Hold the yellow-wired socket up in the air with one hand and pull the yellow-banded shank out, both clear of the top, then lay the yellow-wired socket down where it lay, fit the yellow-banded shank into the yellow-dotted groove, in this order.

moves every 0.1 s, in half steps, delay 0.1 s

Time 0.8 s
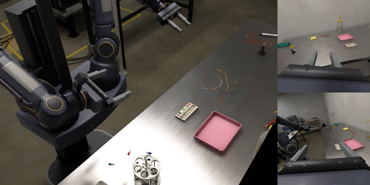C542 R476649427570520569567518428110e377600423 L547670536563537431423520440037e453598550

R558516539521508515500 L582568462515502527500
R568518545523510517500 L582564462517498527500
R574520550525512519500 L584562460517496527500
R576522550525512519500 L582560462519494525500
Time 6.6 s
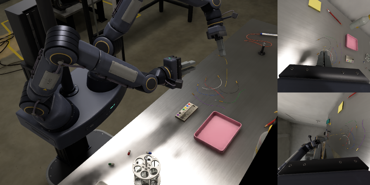C542 R546672474582515556502595470009e442611423 L584689512520576438451453427002e503610536

R546514538523508517500 L479470471479486525500
R546514538523510517500 L479472471477486525500
R542512540523510517500 L479476473477484525500
R540512540523510517500 L479478473477484525500
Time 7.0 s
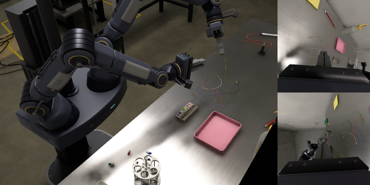C542 R557675482583517553489598487009e451617428 L581684506514568428469434431002e502609537

R534510538521508515500 L477482471479486525500
R528506535519508513500 L477484471479486525500
R522502531514506509500 L481486475481488523500
R517502529 L485488481485490517500
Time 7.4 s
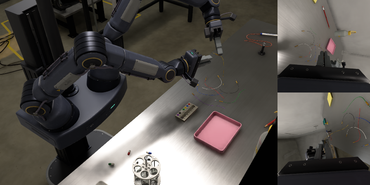C542 R565678490584518551477597503009e458622433 L577680500511558420490420441002e502609537

R513502523 L491494490490494509500
R507500514500500500500 L494496496
R502498508
hold
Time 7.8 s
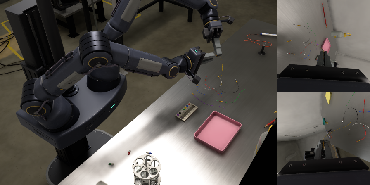C542 R569678495584519551475597506009e460624436 L575679498511553416499415447002e501609538

hold
hold
hold
hold
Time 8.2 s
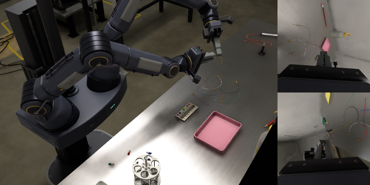C542 R569678496584519551475597506009e461624437 L575679498511553416499415447002e501609538

R500498504500500500503
R504496510
R503496512
R502498510500500500503
